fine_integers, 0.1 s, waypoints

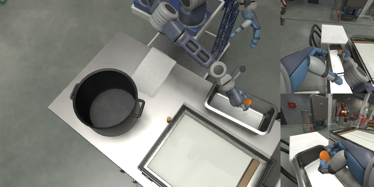R 487 612 162, -38 64 -67, 82 56 7, 17, tips 14 18 91, 15 58 92, 5 38 54, -8 35 49. L 352 457 357, 76 0 -65, 29 -89 35, 81, tips 13 10 103, 18 -89 104, 3 -89 105, -11 -90 102. Camera 1019 537 1164, -26 -32 -91, -61 79 -10
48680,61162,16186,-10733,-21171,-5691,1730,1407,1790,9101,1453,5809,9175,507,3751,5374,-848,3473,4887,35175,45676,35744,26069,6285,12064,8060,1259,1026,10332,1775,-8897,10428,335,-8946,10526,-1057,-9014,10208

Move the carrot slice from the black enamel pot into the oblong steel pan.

48483,61606,15343,-10828,-21095,-5639,264,1378,2068,8932,1425,5408,9068,506,3701,5440,-846,3476,4879,35126,45626,35785,26062,6280,12079,8060,1259,1026,10333,1775,-8897,10428,335,-8946,10526,-1058,-9014,10208
